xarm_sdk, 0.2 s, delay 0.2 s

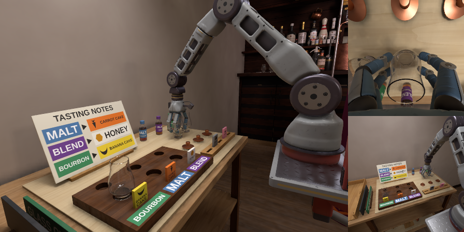R 849 -90 58, 1 0 -100, 3 100 0, 56, tips 19 -36 147, 18 36 147, -18 36 146, -18 -36 146. Base. Camera 361 754 336, 51 -84 -21, -86 -51 -3
arm.set_servo_cartesian([848.7, -89.9, 57.8, -180.0, 0.4, 178.1])
arm.set_gripper_position(375)
arm.move_thumb(18.8, -35.7, 146.5)
arm.move_index(18.4, 35.9, 146.6)
arm.move_middle(-18.4, 35.9, 146.5)
arm.move_ring(-18.4, -36.2, 146.4)
base.move(0.0, 0.0, 0.0)

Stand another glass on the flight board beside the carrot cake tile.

arm.set_servo_cartesian([848.8, -89.9, 62.1, -180.0, 0.4, 178.1])
arm.set_gripper_position(248)
arm.move_thumb(18.9, -17.6, 142.8)
arm.move_index(18.4, 9.5, 139.8)
arm.move_middle(-18.4, 9.3, 139.7)
arm.move_ring(-18.4, -10.3, 139.4)
